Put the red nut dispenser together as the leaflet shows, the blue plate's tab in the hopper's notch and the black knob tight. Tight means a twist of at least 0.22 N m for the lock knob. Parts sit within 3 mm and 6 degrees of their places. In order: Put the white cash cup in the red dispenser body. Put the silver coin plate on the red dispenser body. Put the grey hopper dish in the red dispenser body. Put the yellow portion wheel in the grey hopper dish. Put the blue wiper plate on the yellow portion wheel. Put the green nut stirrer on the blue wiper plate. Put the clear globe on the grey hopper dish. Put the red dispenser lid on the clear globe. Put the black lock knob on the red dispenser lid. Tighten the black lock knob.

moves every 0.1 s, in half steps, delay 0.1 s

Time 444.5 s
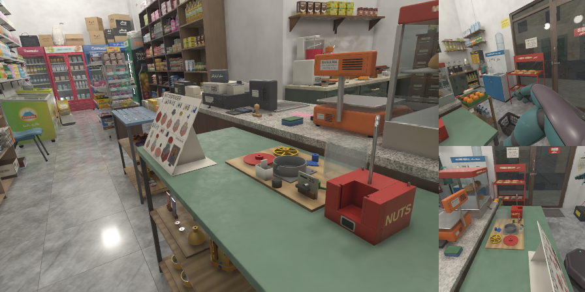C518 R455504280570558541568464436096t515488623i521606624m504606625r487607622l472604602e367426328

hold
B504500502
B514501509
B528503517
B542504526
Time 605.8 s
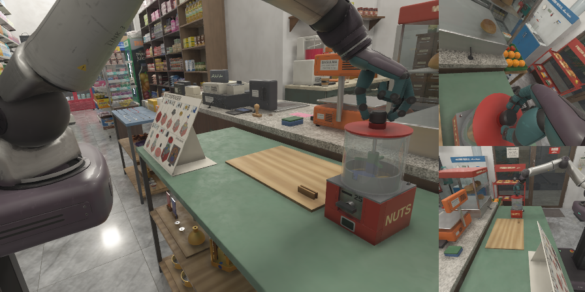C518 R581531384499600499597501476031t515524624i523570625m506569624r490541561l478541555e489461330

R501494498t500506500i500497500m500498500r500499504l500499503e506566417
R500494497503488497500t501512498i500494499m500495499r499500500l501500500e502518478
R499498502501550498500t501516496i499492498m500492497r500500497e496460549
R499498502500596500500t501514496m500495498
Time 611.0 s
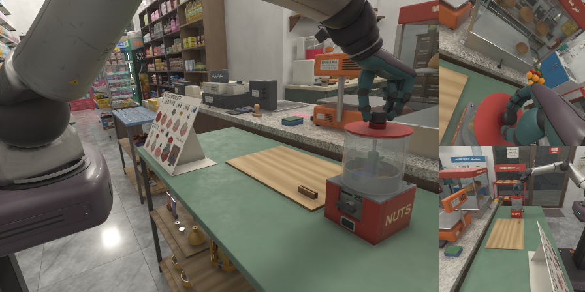C518 R581531384500600499598501521031t515524624i524570625m506570625r490540566l479539559e489467319

R497498500503564500500t500499500i500500501m500499500e493448565
R497498503500606500500t500503500i500498500m500499500
R499496502498632499500t501509498i499496499m500496499r500500498l500500498
R500494500500644497500t502516496i499492498m500493498r500500497
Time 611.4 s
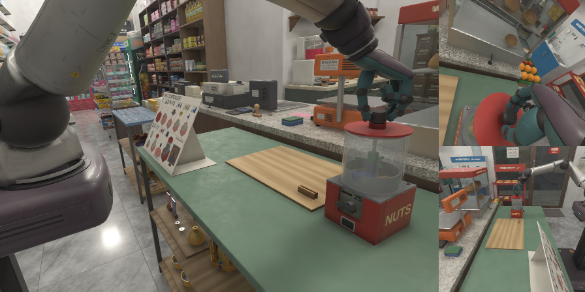C518 R581531384499600500599501488029t515525624i524569626m506569625r490540566l479539560e489463323

R498494499498650496500m500493498l501500497
R498494499497648497500r500500497l501501497
R498494499497640497500t503512497i499495499m500496499r500500497
R498494499497626500500t502509498i499497499m500497499r500500498l500500499
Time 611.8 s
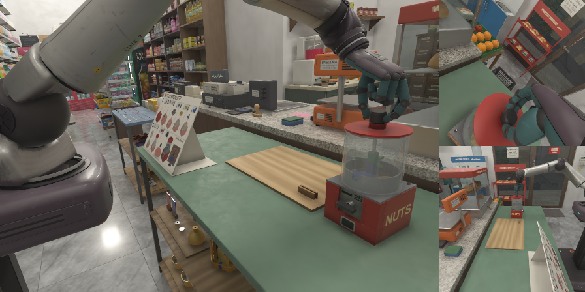C518 R581531384500600501560501420025t514527624i524566625m506566625r490540562l479539556e494464345

R497494497498586499500t501503500i500499500m500499500r500500501l500499501
R497494497497538500500t501499500i500501500m500501500r500500502
R497494497500472500500t501497500i500503500m500502500
R497496497500420500500
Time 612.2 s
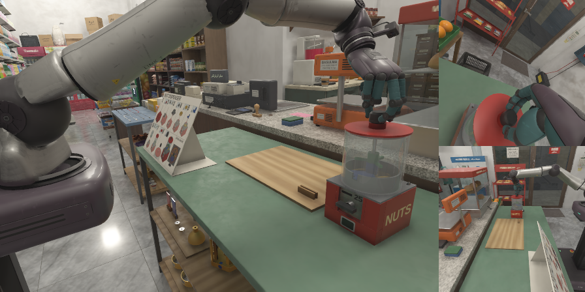C518 R582531384500600500520500402028t513525624i524567625m506568625r490540563l479539556e500474361

R497498497500380500500i500502500
R497500497500362500500
R496500499500354500500t500501500
R494500501500352500500e457480358
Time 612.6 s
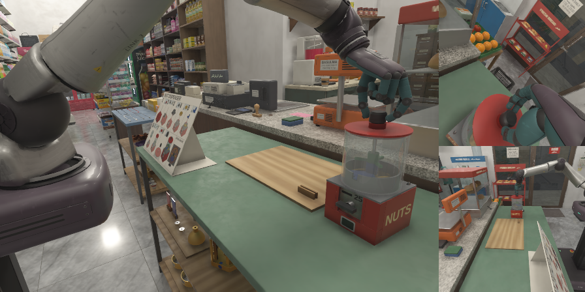C518 R582531384500600500574500433032t514523624i524570625m506569625r490540563l479539557e494464346

R494498501501354498500
R497498500501360498500e491560355
R498496499503388497500t501502500m500499500r500500503l500500503
R500494497503434497500t502508499i500497500m500496499r500500501l500501502
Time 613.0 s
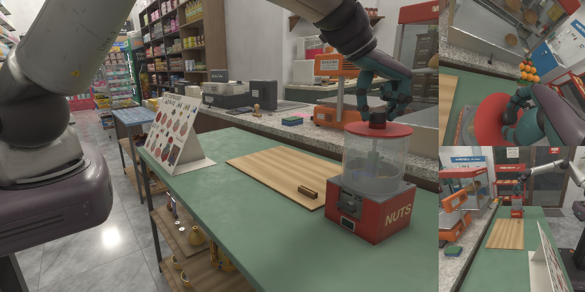C518 R581531384499600499600501506031t514524624i524570625m506569625r490540563l479539557e489463324

R498496499503496497500t502514497i499494499m500494498r499501498l500501499
R497498500503556500500t502516496i499492499m500493498r500500497e494456555
R499498502500600500500t501514496i499494498r500500497
R500496500500628500500t502513497i499494499r500500497l501501498
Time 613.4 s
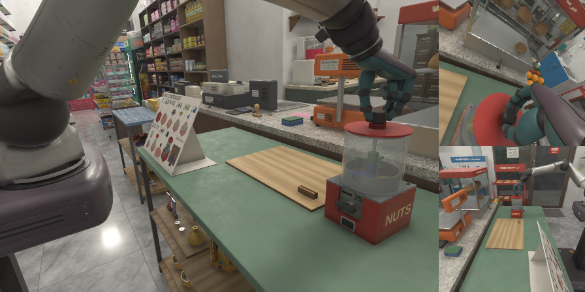C518 R581531384500600500600500508025t514527624i524568625m506567624r490540562l479540557e489467318

R500496500498642499500t502511498i499495499l501501498
R500496500500648497500t503510498r500500497l500501498
R498496499498648499500t503509498i500497499m500496499r500501497l500500498
R498496499498642499500t503508499i500498500m500498500l500500498
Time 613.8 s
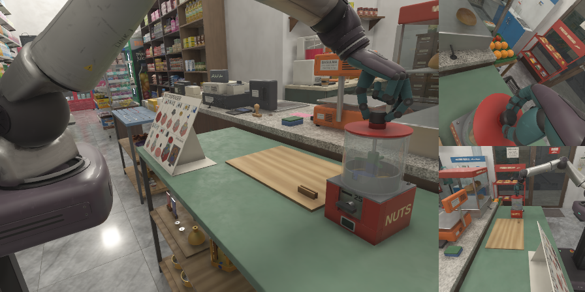C518 R581531384499600501577501437025t514526624i523567625m506566624r490540559l479541554e492461339

R498496499497632500500t503507499i500499500m500499500l500501498
R497496500497598500500t503506499i500501500r499501499
R497498500497558500500t504505499m500499500
Rt504504500m500499500r500500501l500499501
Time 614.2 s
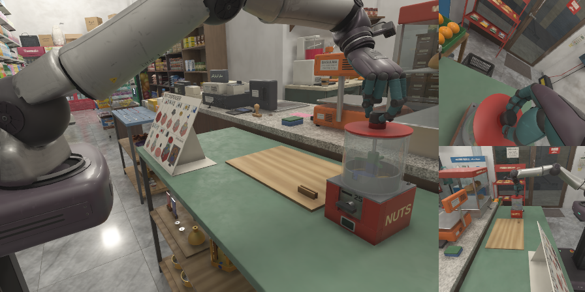C518 R582531384500600500521500402027t513526624i524568625m506567625r490542557l478542552e499473359

R497498497t503503499r500500503l501499502
Rt503503499l501499503
R498498499500502500500r500500503
Rt503504499
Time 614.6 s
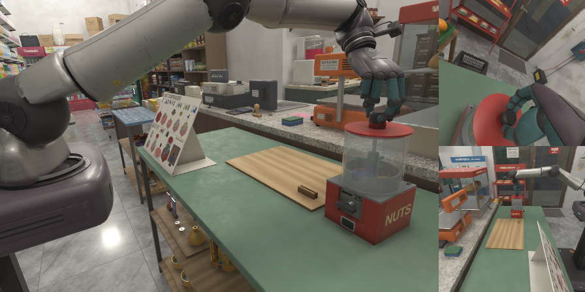C518 R581531384500600500515500401027t514525624i524568625m507567626r490542560l479541554e500476363

Rt503507499i500498500m499497499r500499500
Rt503509498i500497499m499496498r500501498l500500498
R497498497500498500500t502505499i500498500m500497499r500500498l500500499
R497498497500496500500t500501500i499500500m501500500r500500501
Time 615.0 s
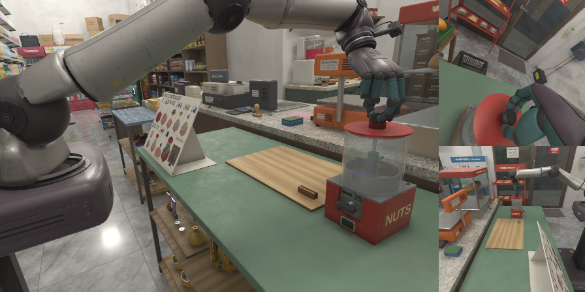C518 R581531384500600500515500401026t515526624i524568625m506567625r490542560l479541554e500476363

R500498497500478500500t500497500i500502500m501502500l500500501
R500498497500440500500t500497500i500503500m500503500
R500500497500402500500
R495500496500372500500t500499500i500501500
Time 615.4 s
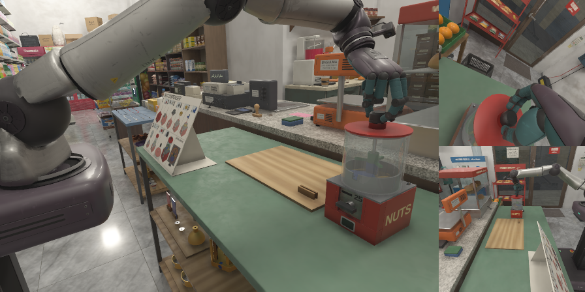C518 R582531384500600500532500405031t515523624i524570625m507569625r490541561l478540555e499473360

R494498498501358498500
R493498499503352500500
R494498501503350500500
R496498502501354498500e474524359
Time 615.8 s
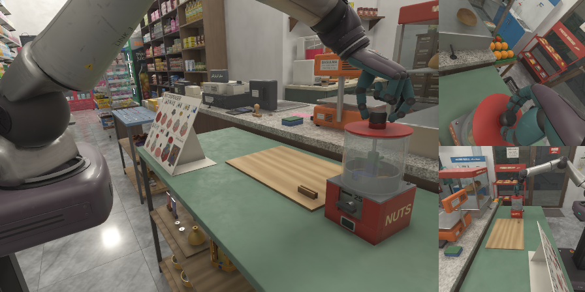C518 R582531384499600500589501455033t515522624i524570625m506570625r490541561l478540555e491461339

R496498502501364498500t500504500i500497500m500497500r500499505l501499505e499578357
R498496499503404497500i500499500m500498499l501499504
R500494497503454497500i500498500m500497500l500499504
R498496499501520498500t500503499m500498499r500500501e497484516
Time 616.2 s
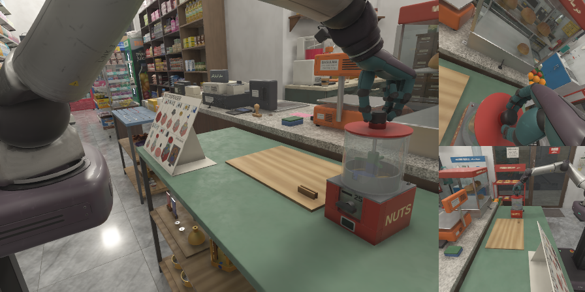C518 R581531384499600499598501522029t515525624i524569625m506568625r490540565l479539559e489468318

R499498502501574498500t500509498i499496499m500496499r500500497l500500498
R499498502500612500500t501514497i499494499m500494498
R499496502501634498500t502512497l501501497
R500496500500646497500t503513497i500494499m500493498r500500497l501501497
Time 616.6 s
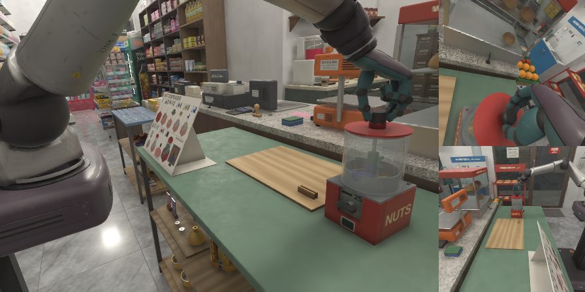C518 R581531384499600500599501485025t514527624i523568625m506567625r490540563l479539557e489464324

R500496500497650497500t503511498i500495499
R500494500497646497500t504510498i500496499m500495499r500500497l500500498
R500496500498640499500t504509498i500498499m499497499r500500497l500500498
R497496500498620499500t503506499i500499500m500499500r500500499
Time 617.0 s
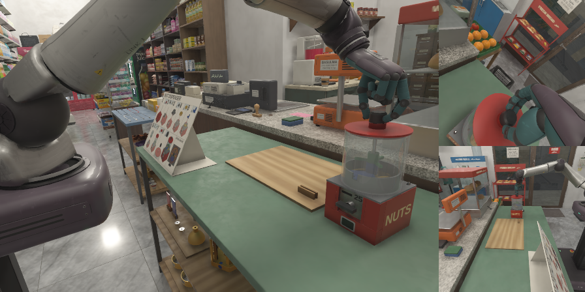C518 R582531384500600501557501418025t513525624i524566625m507566625r490540560l479540555e495465346

R497496500497578500500t501502500i499500500m500499500r500500501l500500501
R497496500497524500500t500499500i500501500m501501499
R497498497499460502500t501496500i500503500m500503499
R497498497500410500500t501497500m500502499
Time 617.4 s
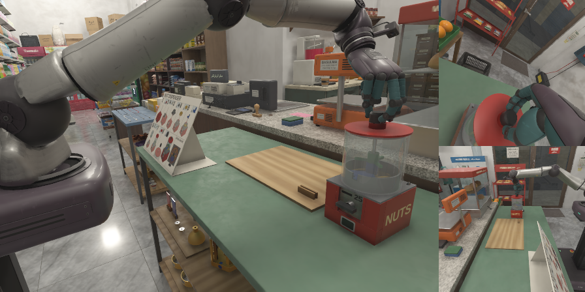C518 R582531384500600500521500402028t512524624i523567625m507568625r490540561l479540555e500475360

R495498496500376500500
R494498498500360500500i500501500m500502500r500500502l500500501
R494500501500352500500t501500500i500501500l500500502
R494500501500350500500r500500502
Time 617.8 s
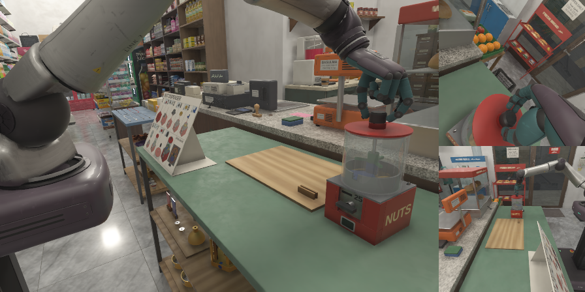C518 R582531384500600499577500436033t513522624i524570625m506570625r490540562l478540556e494464345

R496500502503354500500r500500502l500500502
R497496500503362500500t501504500i500497500m500498501r500500503l501499503e491566360
R498494499503400497500i500499500m500499500
R501494496503448497500t501502500i500499500m500499500
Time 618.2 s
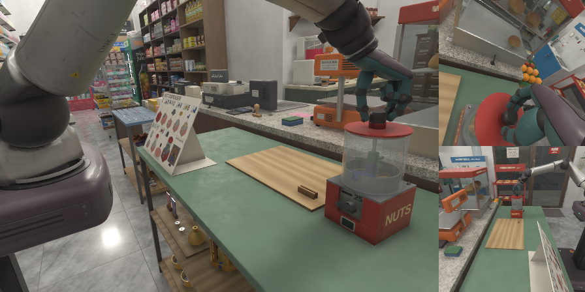C518 R581531384499600499599502510031t514524624i524569625m506570625r490540565l479540559e489464323

R500496497503514497500t501504500i500498500m500498500
R499498502501568498500t501510498i499495499m500495499r500501498l500500498e495448569
R499500502500610500500t501517496i499492499m500492498r500500497
R499496502500632500500t502515496m500494498l501500497
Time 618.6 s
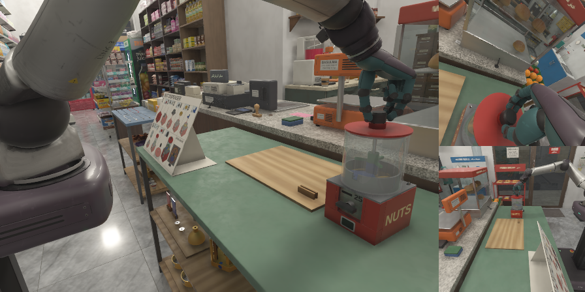C518 R581531384499600500600501504026t514526624i524567625m506568625r490540565l479539559e489466319

R500496500500646497500t503513497r500500497l501500497
R500496497500650497500t504511498i499495499m499496499r500500497
R498496499497648497500t504508498i499497499m499497499l500500498
R498496499497640500500t504506499i500498500m500499500r499500497l500500498
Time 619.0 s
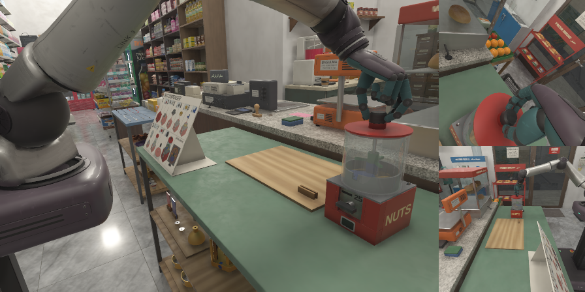C518 R581531384500600501573501432025t513526624i524566625m506567625r491540561l479539555e492462340

R498496499497624500500t504505499i500499500
R497496500497586500500t504504499i500500499m500501500r499501499l500501499
R496496499497548500500i500501500r500501501l500501501
Rt502503500r500501502
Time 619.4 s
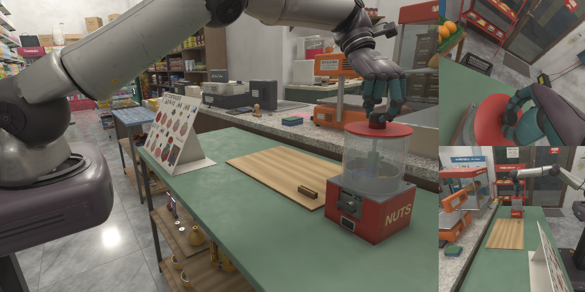C518 R582531384500600500519500402027t515526624i524567625m506568625r490540559l479540554e500474360

R495498496t501504499i500498500m500497499l500500502
Rt501507499i499496499m500496499r500501500l501500500
Rm500497499r500501499l500500499
Rt500503500i500499500m500499500r500500499l500500499
R497498497500496500500t500499500i500501500m500501500r500499500
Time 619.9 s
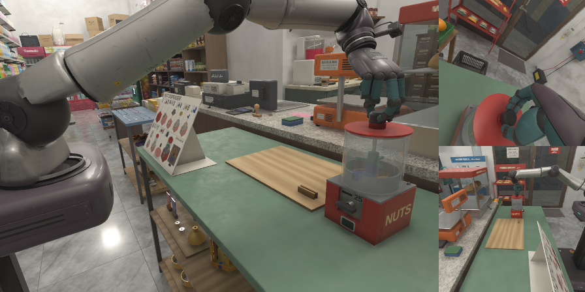C518 R582531384500600500515500401026t515526624i523567625m506567625r490542560l479540554e500476363

R498498499500472500500t500497500i500503500m500504500l500500501
R498498499501434498500t500497500i500504500m500504500
R497498497501398498500
R495498496501374498500r500500502l500500501
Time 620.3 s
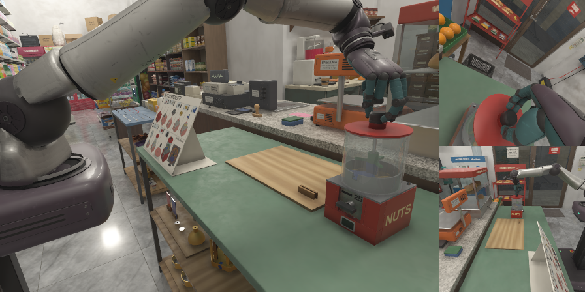C518 R582531384500600500534500406032t515523625i524570625m506570625r490540560l478540555e499473359

R496498499500360500500i500501500l500500502
R496498499500354500500
R496498502500354500500r500500502
R496498502503356500500e475524360
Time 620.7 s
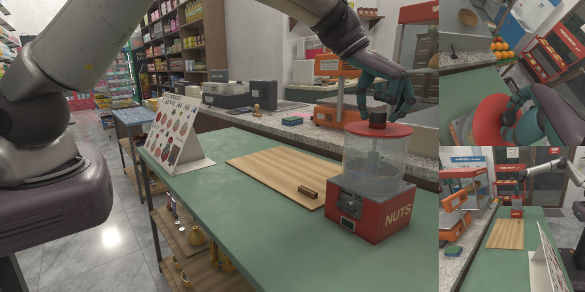C518 R582531384499600499590500456034t515522625i524571625m506571625r490540562l478540557e491461339

R497496500501370498500r500500502l501500501e496566364
R498494499503410497500r500500502
Rr500500502
Rl500499501
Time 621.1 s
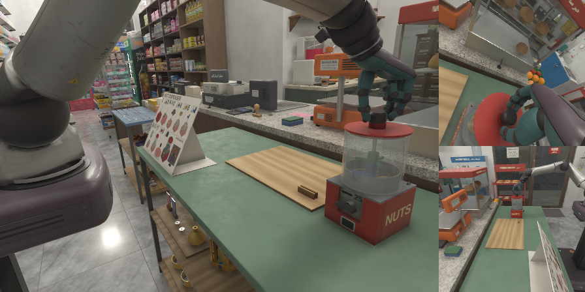C518 R581531384500600499598500520034t515522625i524571625m506571625r490540565l479540558e489467319

hold
hold
R498500499t500503500i500497500m500499501l500500501
R500500500500504500500t500506500i500495500m500496501
R500500500500506500500i500495500
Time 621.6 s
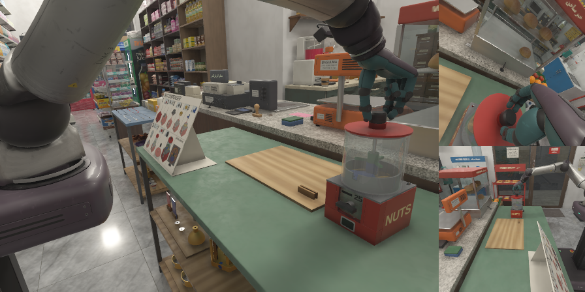C518 R581531384500600500597500523034t515522625i524571625m506571625r490540566l478539559e489469316

R499498502500512500500t499503500i500495500m500494500
R499498502500534500500t500500499i500495500m500494500
R497498500500562500500i500499500m500494500
R497498500500584500500t501508498i499497499m500497498
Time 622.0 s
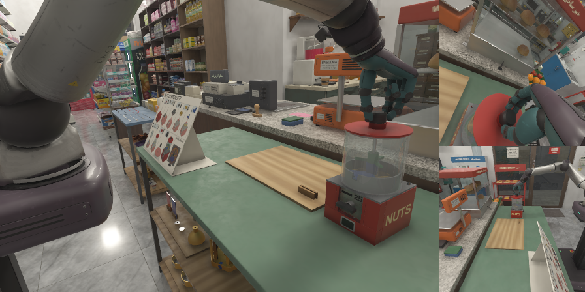C518 R582531384500600500599500517027t515524625i524566626m506566626r490540566l478539559e489468318

R497498500500594500500t502521495i498492497m500493496r500500498l501500498
R497498500498598499500t504530491i498486496m500488494r500500497
R497496500498598499500t504532489i498485495m500486494l501500497
R498496499498598499500t505531489r500500497
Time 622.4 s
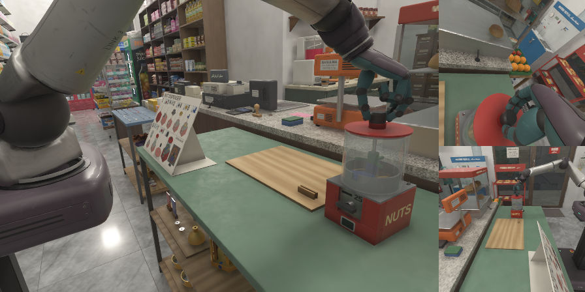C518 R582531384499600500595501469024t514526624i524565625m506565625r490540564l479540558e490462331

R498498499498598499500m499485494r500500497l501500498
R498498499498600499500l500500498
R497496500498600499500r500500497l500500498
R500496500500600500500
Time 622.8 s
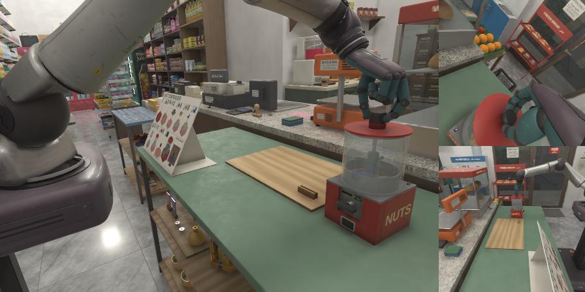C518 R582531384500600500565500424023t514527624i524564625m506565625r490540561l479540555e495465345

R500496500500594500500r500501497l500501498
R498498499500568500500
R497498500
Rt508531489m500485493r499501498l500501498
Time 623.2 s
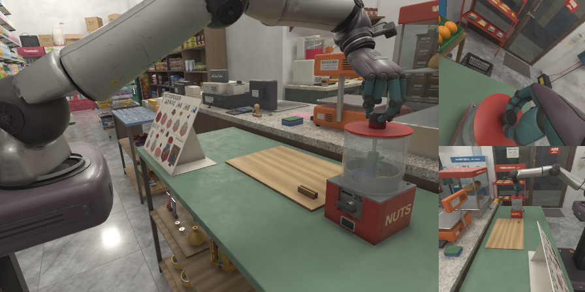C518 R582531384500600500519500402023t513527624i524565625m506565626r490541558l479540553e500475360

hold
hold
Rr500502499
R500498500500500500500
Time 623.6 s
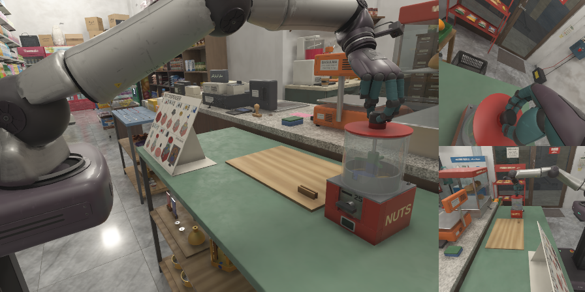C518 R581531384500600500513500401023t515527624i524565625m506565626r490542556l478541551e501477362

hold
hold
hold
R498498499
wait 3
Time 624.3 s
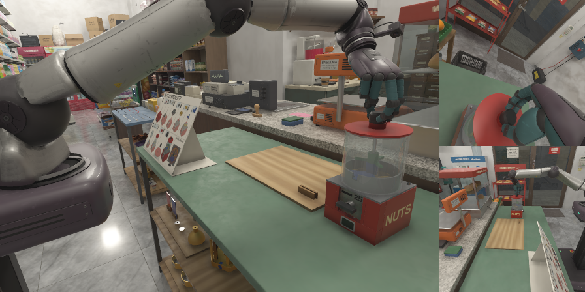C518 R581531384500600500513500401023t515527624i524565625m506565626r490543556l478541551e501477363

R498498499
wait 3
R498498499500498500500t504522494i498489497m499489496
R500498500500496500500t501506499i499497499m500497499
R500496500500494500500t500499500i500501500m500501500
R500498500500488500500t500497500i500503500m501503500
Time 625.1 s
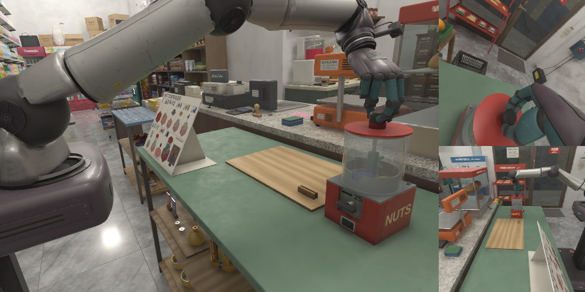C518 R581531384500600500514500401024t515527625i524566625m506565626r490543556l478541551e501477362

R501498498500456500500t500495500i500505500m500505500
R500498497500420500500t500495499i500506499m500506499r500499502l501498503
R497498497500386500500t500497500i500503500r500498506l500498505
R494498498500368500500t500500499m500502500r500498504l500499504
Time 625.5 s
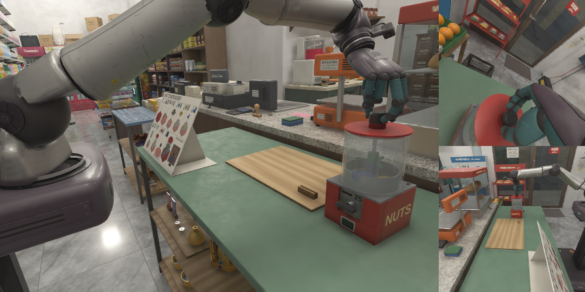C518 R582531384500600500533500405034t515522625i524571625m506571626r490543556l478541551e499472357

R494498501502358501500t500501500m500499500r500498506l500500502
R494498501502354501500r500499505l501500502
R494498501503354500500
R496498499501356498500l500500502e481540360
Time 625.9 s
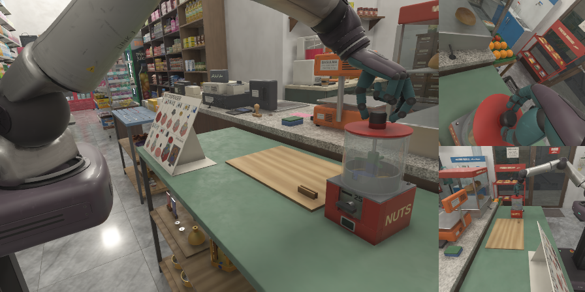C518 R582531384499600500588501453035t515522624i524572625m506572625r490540563l478540556e491462336

R498496499503384497500r500500502l500500502
R500494497503428497500r500500501
R501494498503468497500
Rl501500501
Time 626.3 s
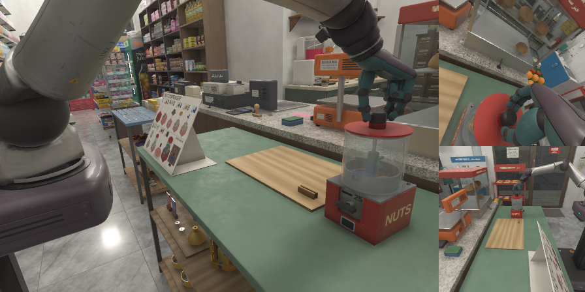C518 R582531384499600499598501519035t515522624i524572625m506571625r490540566l478539558e489468318

R497498500
hold
Rt500505500i500495500m500495500
R497498500500502500500
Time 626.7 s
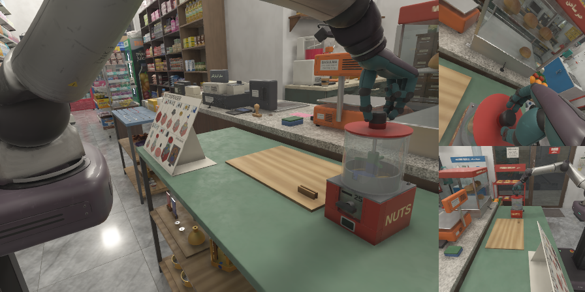C518 R582531384500600500597500523035t515522624i524571625m506571625r490540566l479539559e489469316

R496498502500504500500i500494500m500495500
R496498502500506500500t500499500i499494500m500495500e502504501
R497500500500512500500i499494500m500495500e501498508
R497500500500538500500t501507499i499496499m500497499
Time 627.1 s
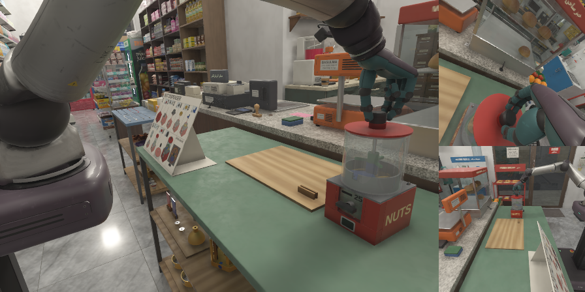C518 R582531384500600500598500521027t514524625i524566626m506566626r490540566l479539559e489468317

R496500499500564500500t502519495i499492497m500493496r500500497l500500498
R494498501500586500500t503530490i498487495m499488494
R496498499498594499500t504529490i498485495m499486494r500500497l500500497
R497498500498598499500t504528490i497484495m499485494r500500497
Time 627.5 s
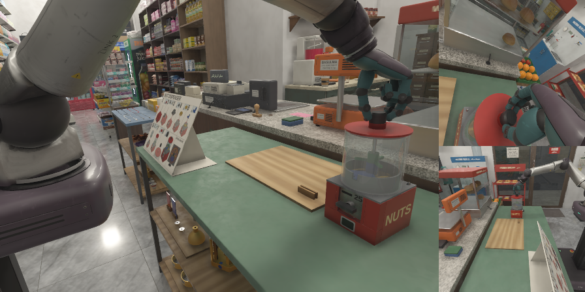C518 R581531384500600501599501487023t514527624i524565625m506565625r490540564l479539557e489464323

R498496499498598499500r500500497l501501498
R498496499498598499500r500500497l501501498
R498496499498598499500r500500497l500501498
R496498499500598500500
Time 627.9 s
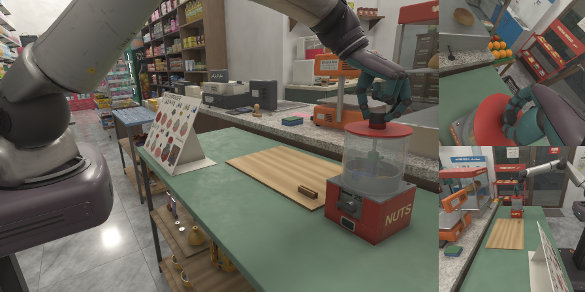C518 R582531384500600500578500438023t513527624i524564625m505565625r490540560l479540555e492463338

R496496499500598500500t505529490r500501497l500500498
R496498499499598502500
R497498500499590502500l500501498
R496498499499564502500
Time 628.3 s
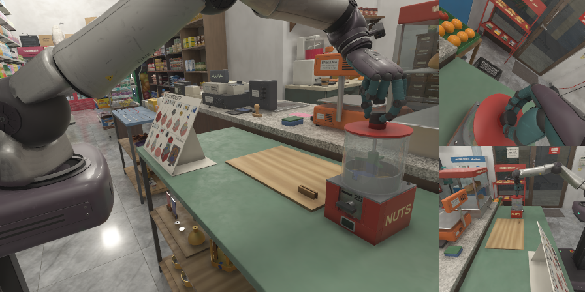C518 R582531384500600501534500406023t512527624i524564625m505565625r490541557l479541553e498470353

Rt508529490r499501499
hold
R494496501500504500500
R496498499500500500500t510529490r500502499l500500499
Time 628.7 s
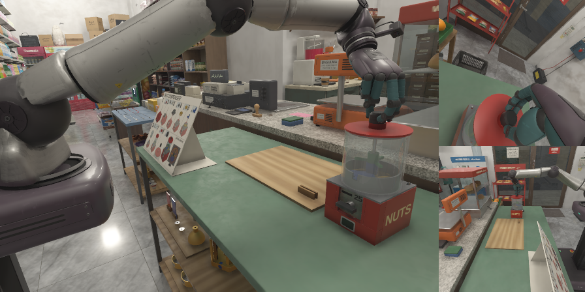C518 R582531384500600500514500401023t511527624i524564625m506565625r490542557l478542552e501477362

hold
hold
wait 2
R496498499500498500500t508522493i498489496m500489495
R496498499500496500500t503508499i499496499m500496499
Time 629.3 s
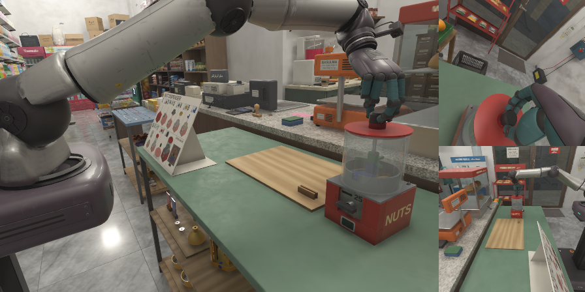C518 R582531384500600500514500401023t511527624i524564625m506565625r490543556l478542551e501477362

Rt500499500i500501500m500501500
Rt500497500i500503500m500503500
Rt500495500i500505500m500505500
Rt502495500i499507500m500506500r500498504l501499504
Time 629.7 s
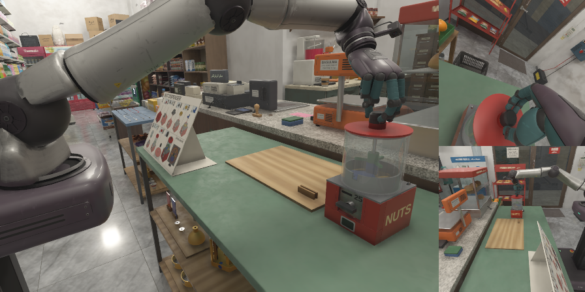C518 R582531384500600500515500401028t511524624i524567626m506568625r490543556l478542551e501476362

Rt503497500m500503500r500499503l500499503
Rt503500500i499502500r500498507l501498506
Rr500499504l500499503
Ri500499500r500500504l500500503
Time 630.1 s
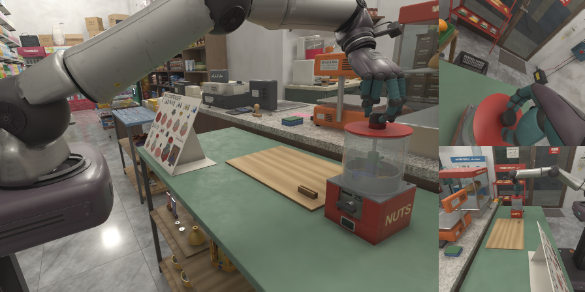C518 R581531384500600500515500401036t514521624i523572626m506572625r490541561l478540555e501476362

R498498499t501497500i500503500m500504500r500500502l500500502
Rr500500502
R497486497r500500502
R494466498r500500502l501500501
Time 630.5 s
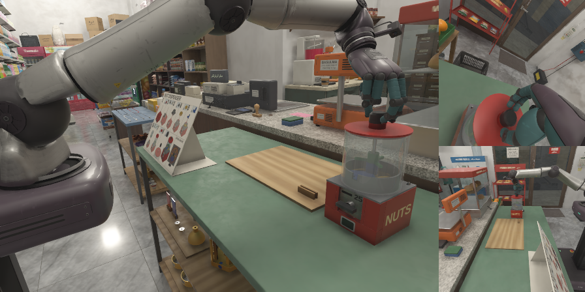C518 R582531384500600500515500401041t515519624i523574626m506575625r490541564l478540558e501476362

R481446495501500496500r500499501
R462436492502500491500r500499501
R438432487503500484500l500500501
R412430481504500477500
